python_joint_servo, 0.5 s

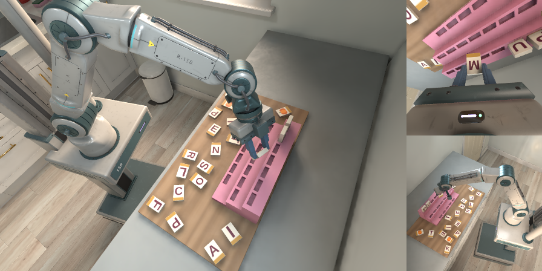R joints -12 29 -5 89 -17 46 58, 673 35 178, 33 -21 -92, 62 78 4, 35. Torso joints 512. Base. Camera 670 -281 718, -26 50 -83, 95 30 -11
arm.servo_j([-0.214, 0.513, -0.089, 1.549, -0.305, 0.795, 1.005])
arm.gripper.move(0.035)
torso.move(0.512)
base.move(0.000, 0.000, 0.000)

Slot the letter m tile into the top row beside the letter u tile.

arm.servo_j([-0.474, 0.514, -0.298, 1.720, -0.721, 0.328, 1.166])
arm.gripper.move(0.026)
